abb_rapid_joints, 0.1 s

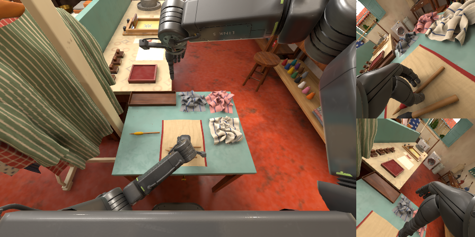R joints 115 13 -109 91 -103 69 -98, 568 20 1193, 0 0 -100, 100 0 0, 81, tips 13 -10 103, 18 89 104, 3 90 105, -11 90 102, -24 88 86. L joints 10 2 -51 89 -20 -70 53, 430 -43 818, 0 0 -100, -100 4 0, 23, tips 13 -22 105, 20 -57 105, 6 -57 105, -8 -34 52, -18 -33 48. Torso joints 840. Base. Head 0 54. Camera 127 0 1499, 58 0 -82, 0 -100 0
T_ROB_R: MoveAbsJ [115.1,13.5,-109.0,91.3,-103.0,69.0,-97.8], vmax, fine, tool0;
T_ROB_R: g_MoveTo 80.6;
T_ROB_R: Set_thumb [12.5,-10.4,103.3];
T_ROB_R: Set_index [17.7,89.0,104.3];
T_ROB_R: Set_middle [3.3,89.6,105.3];
T_ROB_R: Set_ring [-10.5,89.9,102.2];
T_ROB_R: Set_little [-23.7,87.8,85.8];
T_ROB_L: MoveAbsJ [10.4,2.0,-50.9,89.5,-19.6,-70.4,52.9], vmax, fine, tool0;
T_ROB_L: g_MoveTo 22.7;
T_ROB_L: Set_thumb [12.9,-21.5,104.5];
T_ROB_L: Set_index [20.4,-57.0,105.2];
T_ROB_L: Set_middle [5.7,-56.7,105.5];
T_ROB_L: Set_ring [-8.0,-34.1,51.7];
T_ROB_L: Set_little [-18.0,-32.6,48.2];
Set_torso [839.6];
Set_base [0.0,0.0,0.0];
Set_head [0.0,54.5];

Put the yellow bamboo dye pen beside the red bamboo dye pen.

T_ROB_L: g_MoveTo 22.3;
T_ROB_L: Set_thumb [13.0,-20.8,104.6];
T_ROB_L: Set_index [20.3,-57.1,105.2];
T_ROB_L: Set_middle [4.9,-56.5,105.5];
T_ROB_L: Set_ring [-8.0,-33.4,54.1];
T_ROB_L: Set_little [-17.9,-32.7,49.1];
Set_base [-0.1,0.0,0.0];
Set_head [0.1,54.4];
